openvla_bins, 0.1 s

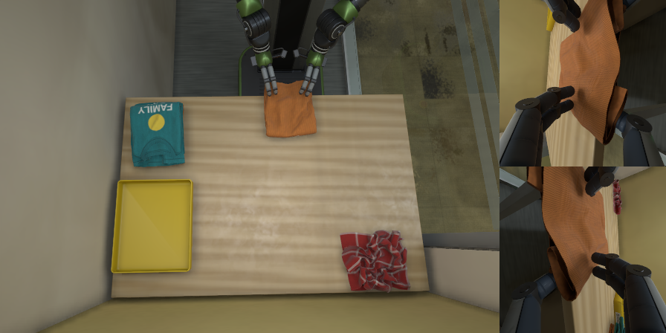R 80 -276 1155, 26 93 26, 2 26 -96, 27, tips 0 -23 144, 12 21 146, -12 21 146. L 198 -276 1157, -30 92 24, -1 -26 97, 24, tips 0 21 145, 12 -20 146, -12 -20 146. Base. Camera 1093, 1 -22 -97

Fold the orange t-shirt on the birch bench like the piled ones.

128 128 128 128 128 128 56 128 129 128 128 127 128 128 127 128 128 128 128 128 128 128 59 128 128 128 128 128 128 128 128 128 128 128 128
